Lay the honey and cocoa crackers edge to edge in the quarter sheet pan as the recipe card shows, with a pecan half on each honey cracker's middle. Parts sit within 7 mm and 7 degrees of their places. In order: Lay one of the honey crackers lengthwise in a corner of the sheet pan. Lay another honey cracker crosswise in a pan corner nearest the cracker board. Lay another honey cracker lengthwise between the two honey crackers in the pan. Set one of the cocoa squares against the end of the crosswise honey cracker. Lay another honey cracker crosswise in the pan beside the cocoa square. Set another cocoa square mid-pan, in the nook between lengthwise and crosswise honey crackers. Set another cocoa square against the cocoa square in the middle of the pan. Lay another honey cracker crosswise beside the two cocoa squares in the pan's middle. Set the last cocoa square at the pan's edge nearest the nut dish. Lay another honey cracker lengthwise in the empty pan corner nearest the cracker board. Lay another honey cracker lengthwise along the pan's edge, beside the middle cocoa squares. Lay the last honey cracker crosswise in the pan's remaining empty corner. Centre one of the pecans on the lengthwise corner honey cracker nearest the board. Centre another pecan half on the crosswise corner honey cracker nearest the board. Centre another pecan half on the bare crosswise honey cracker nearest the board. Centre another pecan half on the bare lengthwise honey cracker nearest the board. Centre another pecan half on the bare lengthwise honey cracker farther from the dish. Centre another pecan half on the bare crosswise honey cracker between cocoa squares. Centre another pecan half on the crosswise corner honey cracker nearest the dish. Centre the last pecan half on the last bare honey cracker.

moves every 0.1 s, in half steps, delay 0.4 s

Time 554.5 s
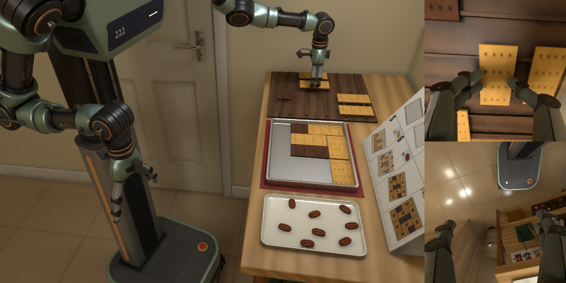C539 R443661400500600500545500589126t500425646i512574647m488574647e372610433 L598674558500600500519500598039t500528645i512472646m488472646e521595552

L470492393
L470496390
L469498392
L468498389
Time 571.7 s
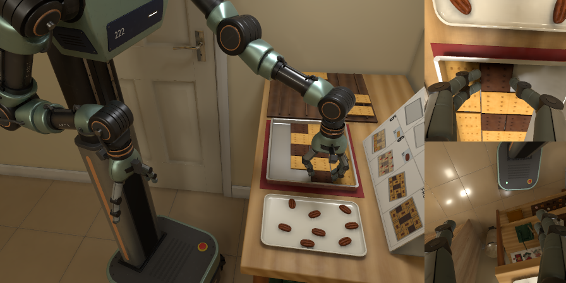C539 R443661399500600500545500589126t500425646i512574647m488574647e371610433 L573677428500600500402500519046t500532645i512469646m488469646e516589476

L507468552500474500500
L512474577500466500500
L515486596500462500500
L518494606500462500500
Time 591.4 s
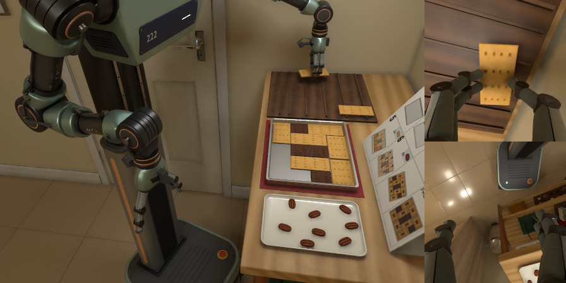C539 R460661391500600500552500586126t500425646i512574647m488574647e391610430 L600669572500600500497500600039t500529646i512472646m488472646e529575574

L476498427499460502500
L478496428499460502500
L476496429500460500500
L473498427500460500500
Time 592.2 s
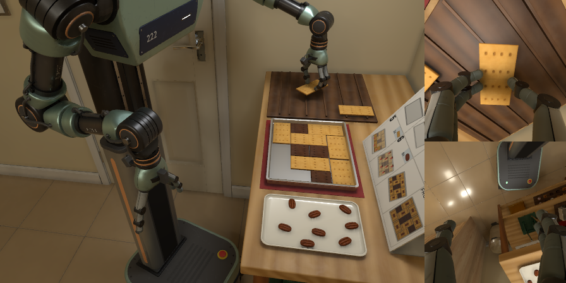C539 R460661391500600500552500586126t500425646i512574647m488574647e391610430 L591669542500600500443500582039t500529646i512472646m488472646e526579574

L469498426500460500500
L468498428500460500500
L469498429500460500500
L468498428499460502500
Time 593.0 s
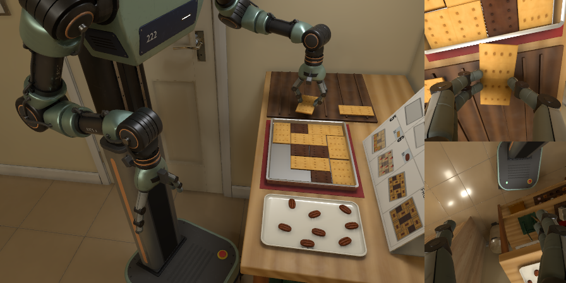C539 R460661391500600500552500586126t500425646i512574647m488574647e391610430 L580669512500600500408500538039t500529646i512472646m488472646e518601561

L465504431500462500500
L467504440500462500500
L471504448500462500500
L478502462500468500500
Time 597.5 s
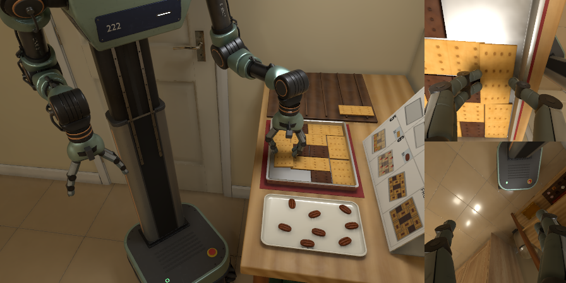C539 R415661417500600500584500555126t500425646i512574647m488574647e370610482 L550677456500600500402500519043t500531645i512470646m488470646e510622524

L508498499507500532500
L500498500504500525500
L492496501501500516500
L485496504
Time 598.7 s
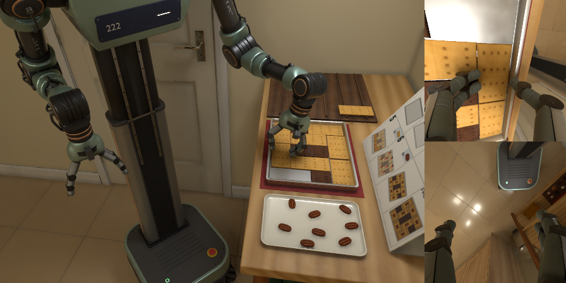C539 R415661417500600500584500555126t500425646i512574647m488574647e370610482 L548676456476597504405476518046t500532645i512469646m488470646e520620521

hold
hold
L497492500500500497500
L499484502500500493500
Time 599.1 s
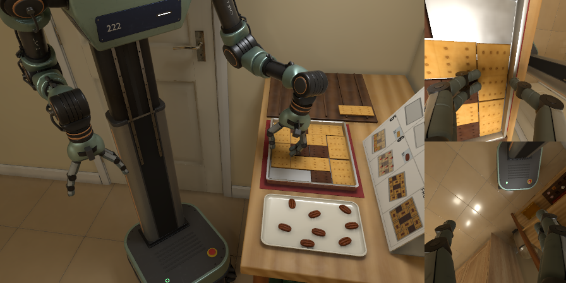C539 R415661417500600500584500555126t500425646i512574647m488574647e370610482 L548675456476597504405476518046t500532645i512469646m488470646e520620521

L503478507498494489500
L511474513498484486500
L525476523497476483500
L537482534500468483500
L549488542500464483500
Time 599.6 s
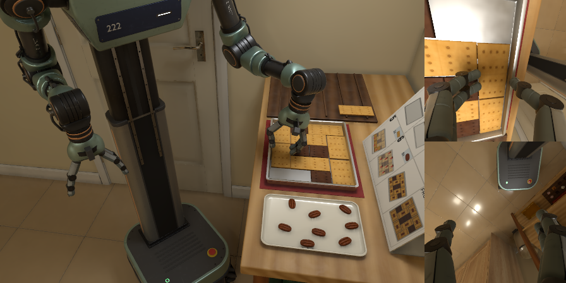C539 R415661417500600500584500555126t500425646i512574647m488574647e370610482 L548673456480598504404479518046t500532645i512469646m488470646e520620522

L556496545499464484500
L560498547499466487500
L560498547501466491500
L560498547502464494500
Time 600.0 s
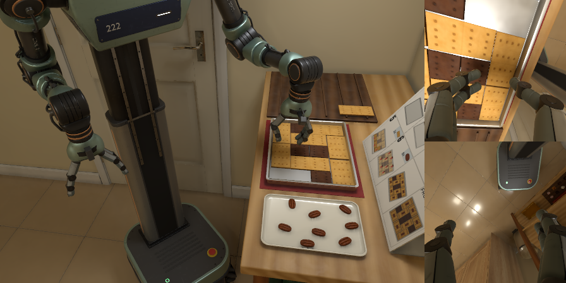C539 R415661417500600500584500555126t500425646i512574647m488574647e370610482 L555669462491600500400491499046t500532645i512469646m488470646e523617531

L561500548501464498500
L561498548500464500500
L560498547500464500500
L560498547501464498500
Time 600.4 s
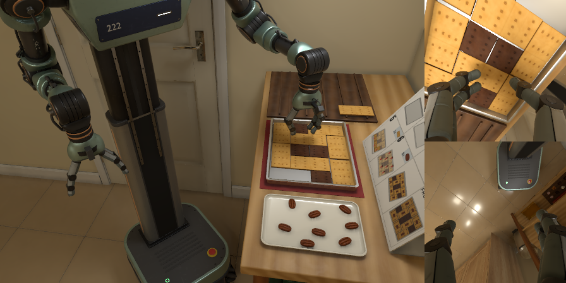C539 R415661417500600500584500555126t500425646i512574647m488574647e370610482 L568668472500600500404499474046t500532645i512469646m488470646e533608543

L560498547501464498500
L558498546500466500500
L558498546500466500500
L560498547500466500500
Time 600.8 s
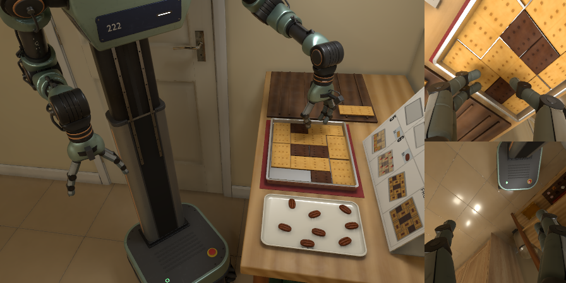C539 R415661417500600500584500555126t500425646i512574647m488574647e370610482 L581669482500600500414500449046t500532645i512469646m488470646e544595550

L560498547500464500500
L560498547501464498500
L558498546501466498500
L560500547500466500500
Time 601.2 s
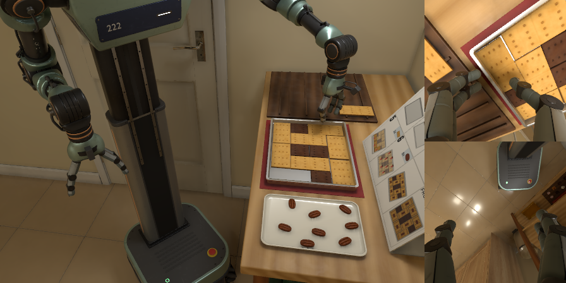C539 R415661417500600500584500555126t500425646i512574647m488574647e370610482 L594669491500600500430500429046t500532645i512469646m488470646e551584553

L558500546500464500500
L553502543501464498500
L546500535501466498500
L530500524501472498500
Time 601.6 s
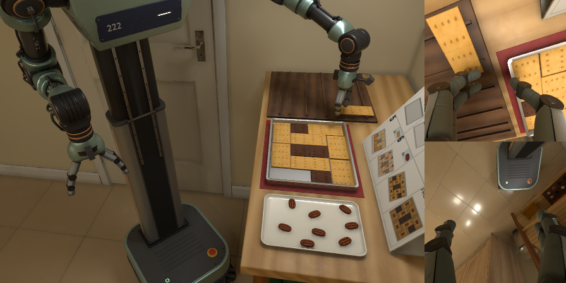C539 R415661417500600500584500555126t500425646i512574647m488574647e370610482 L607669502500600500450500413046t500532645i512469646m488470646e555579553

L517500514500480497500
L507498507500490497500
L500496503500496500500
hold
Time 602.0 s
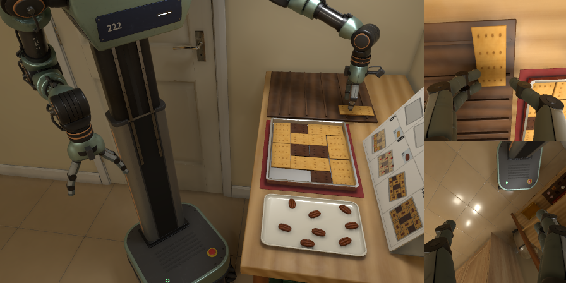C539 R415661417500600500584500555126t500425646i512574647m488574647e370610482 L618669510499600500474500403046t500532645i512469646m488470646e556581550

hold
hold
hold
hold
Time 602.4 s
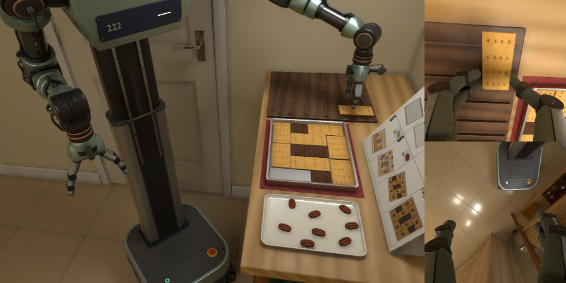C539 R415661417500600500584500555126t500425646i512574647m488574647e370610482 L620670511500600500481500402046t500532645i512469646m488470646e556581549

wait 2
L515504496
L530514492
L524520490
L508520496
L497518500
L496514502
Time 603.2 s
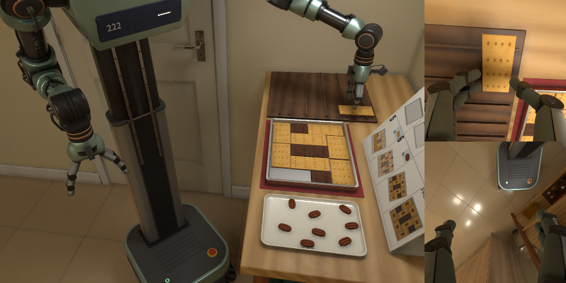C539 R415661417500600500584500555126t500425646i512574647m488574647e370610482 L622670511500600500481500402046t500532645i512469646m488470646e556583547

L497508500
hold
hold
Lt500496500i500504500m500504500
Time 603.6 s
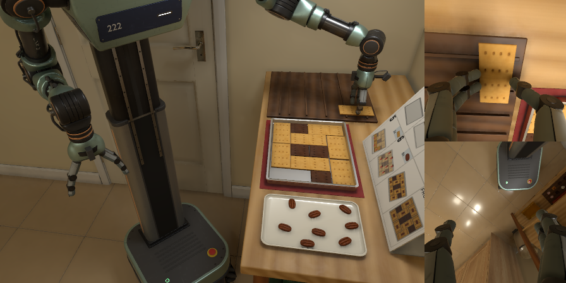C539 R415661417500600500584500555126t500425646i512574647m488574647e370610482 L624675510500600500481500402046t500532645i512469646m488470646e556589540

Lt500492500i500507500m500507500
Lt500497500i500503500m500503500
Lt500495499i500505499m500505499
hold
hold
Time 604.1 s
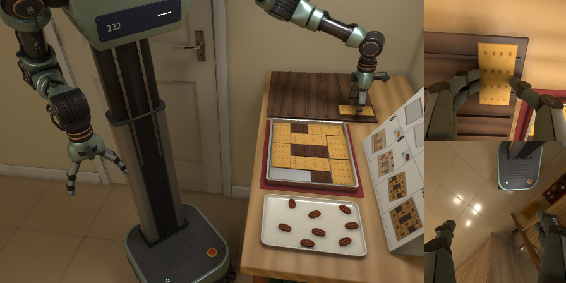C539 R415661417500600500584500555126t500425646i512574647m488574647e370610482 L624676510500600500481500402045t500531645i512469646m488470646e556590539

L496492499
L497482498
L490472493
L480468483
L463468466
L445474449
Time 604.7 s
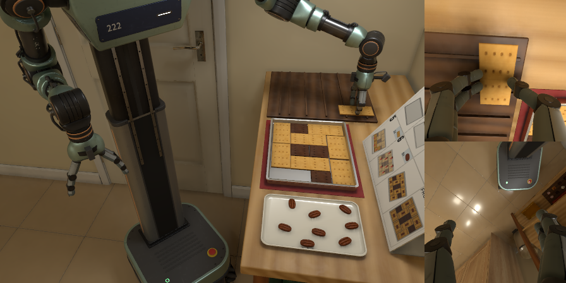C539 R415661417500600500584500555126t500425646i512574647m488574647e370610482 L624676510500600500481500402039t500528645i512472646m488472647e556589540

L430484433
L422494427
L418498422
L419498421
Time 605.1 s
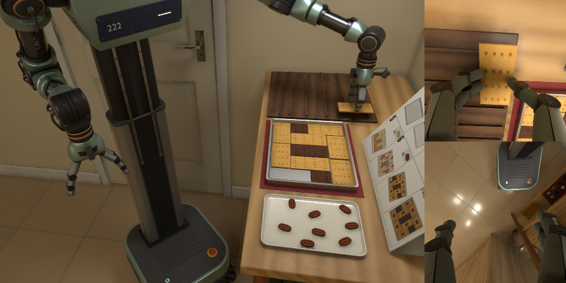C539 R415661417500600500584500555126t500425646i512574647m488574647e370610482 L621670506500600500481500402039t500528645i512472646m488472647e556585545

L419498421
L421498422
L421498425
L419498423
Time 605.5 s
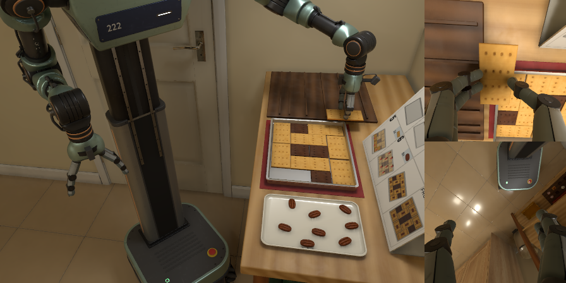C539 R415661417500600500584500555126t500425646i512574647m488574647e370610482 L606668492500600500481500402039t500528645i512472646m488472647e553588547

L418498422
L419498421
L419498421
L419500421
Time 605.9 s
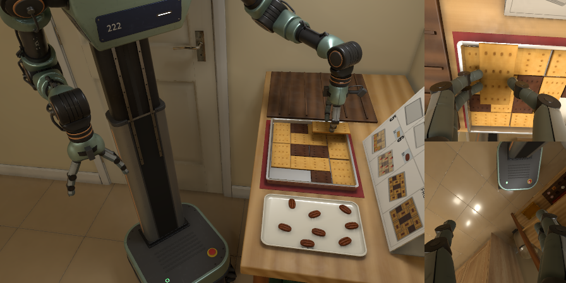C539 R415661417500600500584500555126t500425646i512574647m488574647e370610482 L589668475500600500481500402039t500528645i512472646m488472647e545600541

L418504422
L421508425
L428508432
L438508442
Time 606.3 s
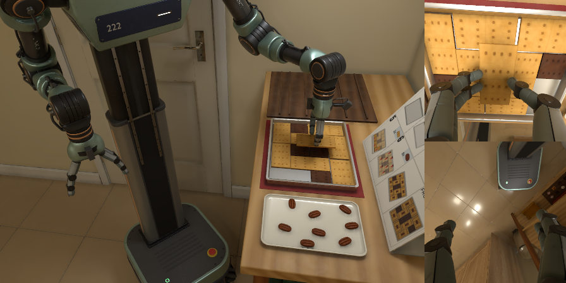C539 R415661417500600500584500555126t500425646i512574647m488574647e370610482 L573668459500600500481500402039t500528645i512472646m488472647e532614527

L457506460
L475502477
L487500491
hold
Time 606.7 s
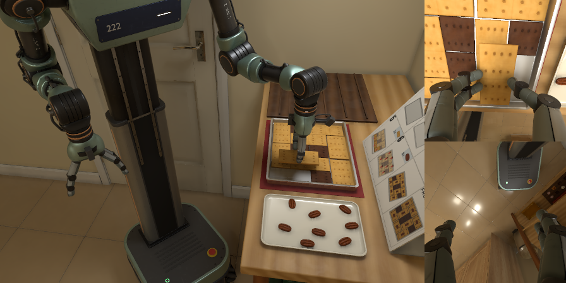C539 R415661417500600500584500555126t500425646i512574647m488574647e370610482 L556670443500600500481500402039t500528645i512472646m488472647e515622509

hold
hold
hold
hold
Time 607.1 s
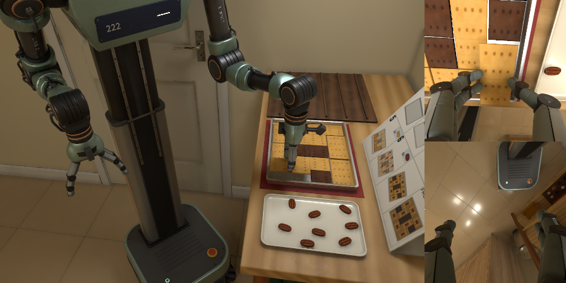C539 R415661417500600500584500555126t500425646i512574647m488574647e370610482 L550671436500600500481500402039t500528645i512472646m488472646e507623502

hold
L500500503
hold
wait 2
L502506501
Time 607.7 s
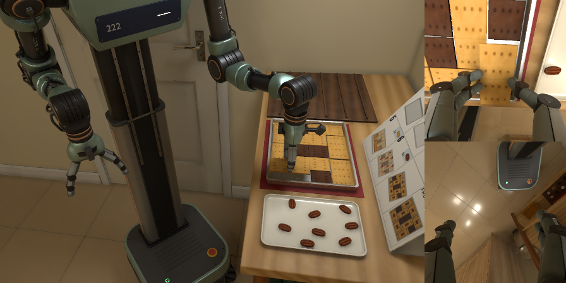C539 R415661417500600500584500555126t500425646i512574647m488574647e370610482 L550671436500600500481500402039t500528645i512472646m488472646e507623502

L502514501
L500518503
L499518502
L499514502
L499512502
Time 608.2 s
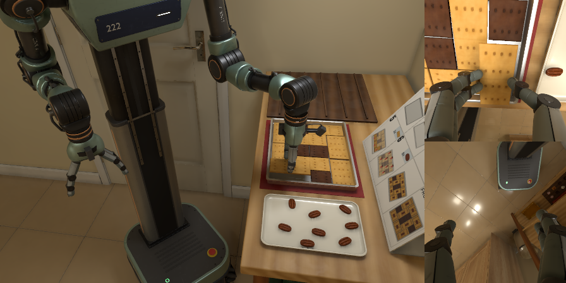C539 R415661417500600500584500555126t500425646i512574647m488574647e370610482 L550672437500600500481500402039t500528645i512472646m488472646e507623503

L499508502
L499504502
Lt500497499i500502499m500503499
Lt500501500i500499500m500499500
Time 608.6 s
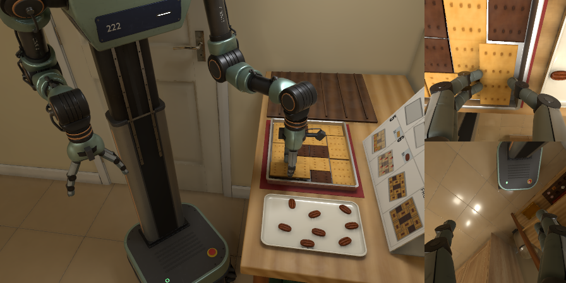C539 R415661417500600500584500555126t500425646i512574647m488574647e370610482 L551676437500600500481500402039t500528645i512472646m488472646e507623503

Lt500503500i500497500m500497500
Lt500504500
Lt500503500
L499500502498500499500
L501498506493500500500
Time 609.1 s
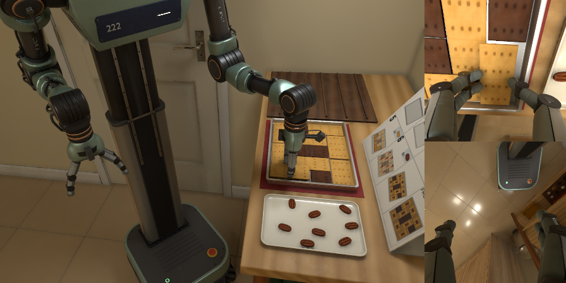C539 R415661417500600500584500555126t500425646i512574647m488574647e370610482 L551677437500600500481500402039t500529645i512472646m488472646e507623503

L502494511483500503500
L502496514474500506500
L500496510468500507500
L499496502474500506500
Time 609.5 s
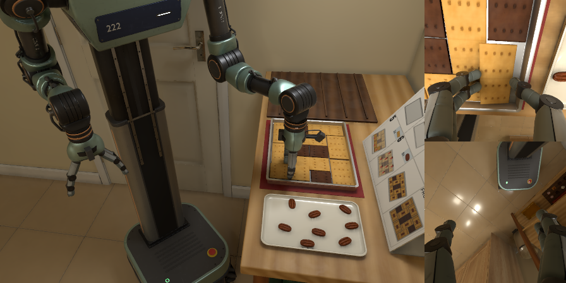C539 R415661417500600500584500555126t500425646i512574647m488574647e370610482 L551677437500600500481500402045t500532645i512470646m488470646e507623503

L497496493483500503500
L496498488
L496498485
L498498486
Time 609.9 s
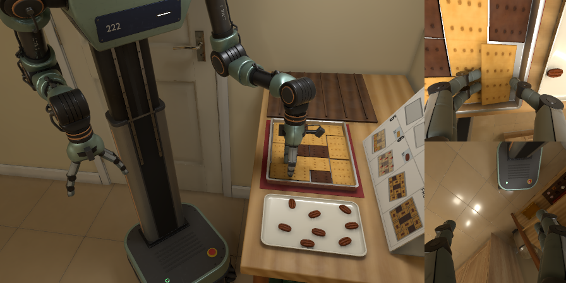C539 R415661417500600500584500555126t500425646i512574647m488574647e370610482 L551677438497599483481483403045t500532645i512470646m488470646e510623515

L497498493
L498494499
L499488502
L499490502
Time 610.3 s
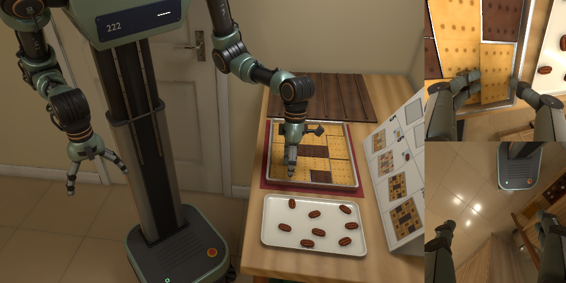C539 R415661417500600500584500555126t500425646i512574647m488574647e370610482 L550676436496597476481476405045t500532645i512470646m488470646e511623517

hold
hold
hold
hold
